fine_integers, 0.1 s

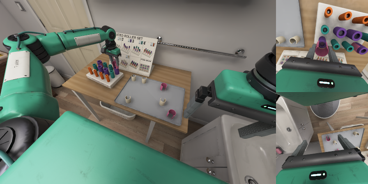R 269 -104 347, 0 1 -100, 0 100 1, 110. L 640 436 141, 0 0 -100, 12 99 0, 43. Camera 126 30 557, 59 24 -77, 38 -92 0
26915,-10396,34735,16,31380,119,11000,64028,43631,14068,-1962,-31354,53,4318

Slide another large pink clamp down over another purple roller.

26904,-10385,34736,10,31380,128,11000,64004,43627,12713,-1959,-31355,50,3827
